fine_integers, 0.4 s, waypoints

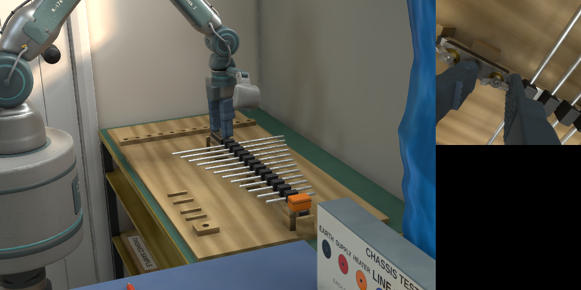R 572 47 95, 0 0 -100, 34 -94 0, 37. Base. Camera 177 -1748 707, 19 92 -33, 97 -22 -5
57207,4704,9532,30952,5341,43,3693,0,0,0

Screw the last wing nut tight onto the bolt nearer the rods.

58111,5393,9470,27090,15915,-14,3693,13,9,1
